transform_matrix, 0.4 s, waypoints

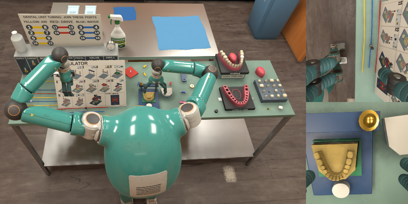R 387 -139 89, -1 0 -100, -11 -99 0, 109, tips 0 -64 146, 12 63 147, -12 63 147. L 287 334 309, 0 0 -100, 99 -13 0, 53, tips 0 36 145, 12 -34 147, -12 -35 147. Base. Camera -619 120 1387, 57 -14 -81, -17 -98 6
right matrix: 0.994 -0.110 -0.006 0.387 -0.110 -0.994 0.004 -0.139 -0.006 -0.003 -1.000 0.089; gripper: 0.109; thumb: 0.000 -0.064 0.146; index: 0.012 0.063 0.147; middle: -0.012 0.063 0.147
left matrix: 0.126 0.992 -0.001 0.287 0.992 -0.126 -0.003 0.334 -0.003 -0.001 -1.000 0.309; gripper: 0.053; thumb: 0.000 0.036 0.145; index: 0.012 -0.034 0.147; middle: -0.012 -0.035 0.147
base: 0.000 0.000 0.000

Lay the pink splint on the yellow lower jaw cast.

right matrix: 1.000 -0.012 -0.003 0.354 -0.012 -1.000 0.005 -0.245 -0.003 -0.005 -1.000 0.078; gripper: 0.085; thumb: 0.000 -0.054 0.146; index: 0.012 0.045 0.147; middle: -0.012 0.046 0.147
left matrix: 0.126 0.992 -0.001 0.287 0.992 -0.126 -0.001 0.334 -0.002 -0.001 -1.000 0.310; index: 0.012 -0.035 0.147
